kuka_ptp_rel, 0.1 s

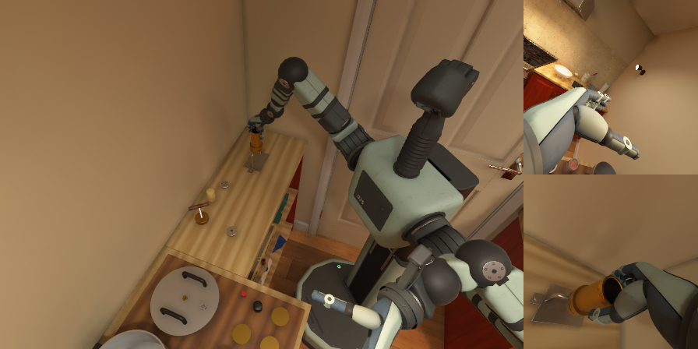R joints 143 23 -64 121 -19 16 12, 275 -597 176, 1 0 -100, 39 -92 0, 57, tips 13 4 104, 18 74 105, 4 74 105, -11 74 102. L joints 157 66 78 119 75 30 56, 501 311 631, 90 -44 1, -44 -90 5, 81, tips 13 10 103, 18 -89 104, 3 -89 105, -11 -90 102. Torso joints 823. Base. Camera 610 388 1078, -23 -62 -75, -94 35 0

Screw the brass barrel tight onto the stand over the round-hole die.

R: PTP_REL {A1 2.00, A2 3.67, A3 -3.31, A4 -2.81, A5 -7.62, A6 -3.55, A7 -13.08}
R: GRIP(57.2)
L: PTP_REL {A1 -0.07, A2 0.00, A3 -0.03, A4 -0.07, A5 -0.11, A6 0.04, A7 -0.09}
